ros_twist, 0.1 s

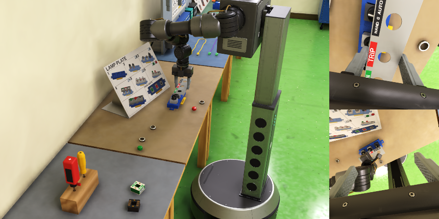R 452 -50 502, 0 0 -100, -14 -99 0, 110. L 341 91 98, 0 0 -100, -99 -12 0, 58. Base. Camera -379 1968 1166, 35 -78 -52, -92 -40 0

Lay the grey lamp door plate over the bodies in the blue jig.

right_twist: {linear: {x: 0.000, y: 0.000, z: 0.000}, angular: {x: 0.00, y: 0.00, z: 0.00}}
right_gripper: {position: 0.110}
left_twist: {linear: {x: 0.080, y: 0.009, z: -0.001}, angular: {x: 0.00, y: 0.00, z: 0.00}}
left_gripper: {position: 0.048}
cmd_vel: {linear: {x: 0.000, y: 0.000}, angular: {z: 0.00}}
